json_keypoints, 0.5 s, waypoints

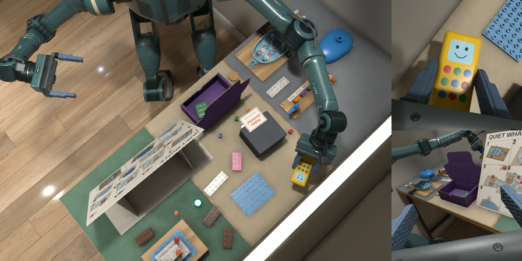R 352 -298 255, 20 98 -10, 98 -20 -2, 110. L 690 396 88, 47 -27 -84, -50 -87 0, 49. Base. Camera 840 85 1190, -28 -3 -96, 10 99 -5
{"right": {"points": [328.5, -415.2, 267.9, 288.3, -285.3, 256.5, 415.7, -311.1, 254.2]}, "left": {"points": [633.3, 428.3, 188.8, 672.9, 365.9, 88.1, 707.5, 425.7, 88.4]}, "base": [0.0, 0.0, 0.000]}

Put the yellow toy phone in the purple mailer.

{"left": {"points": [576.7, 325.3, 243.9, 630.4, 275.9, 144.0, 649.3, 332.7, 144.0]}, "base": [-0.1, -0.1, 0.000]}
